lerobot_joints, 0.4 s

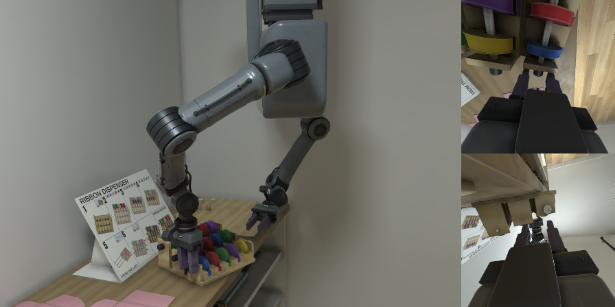R joints -45 20 1 81 -60 33 144, 100 -163 78, 50 83 -23, -86 51 -2, 36. L joints 66 24 -121 96 -50 -25 23, 322 124 62, -1 -1 -100, -70 72 0, 36. Torso joints 762. Base. Camera 205 1434 677, -2 -98 -20, -100 2 -3
{"right_j1.pos": -44.6, "right_j2.pos": 20.4, "right_j3.pos": 1.2, "right_j4.pos": 81.0, "right_j5.pos": -59.7, "right_j6.pos": 32.7, "right_j7.pos": 144.2, "right_grip.pos": 38, "left_j1.pos": 65.6, "left_j2.pos": 24.0, "left_j3.pos": -121.2, "left_j4.pos": 95.9, "left_j5.pos": -50.0, "left_j6.pos": -25.4, "left_j7.pos": 22.8, "left_grip.pos": 38, "t1.pos": 761.9, "forward.pos": 0.0, "left.pos": 0.0, "turn_left.pos": 0.0}

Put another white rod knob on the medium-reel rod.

{"right_j1.pos": -43.3, "right_j2.pos": 32.5, "right_j3.pos": 5.6, "right_j4.pos": 85.4, "right_j5.pos": -61.7, "right_j6.pos": 26.1, "right_j7.pos": 144.5, "right_grip.pos": 44, "left_j1.pos": 70.1, "left_j2.pos": 22.9, "left_j3.pos": -118.9, "left_j4.pos": 98.4, "left_j5.pos": -55.4, "left_j6.pos": -22.6, "left_j7.pos": 27.2, "left_grip.pos": 38, "t1.pos": 760.8, "forward.pos": 0.1, "left.pos": 0.0, "turn_left.pos": 0.0}
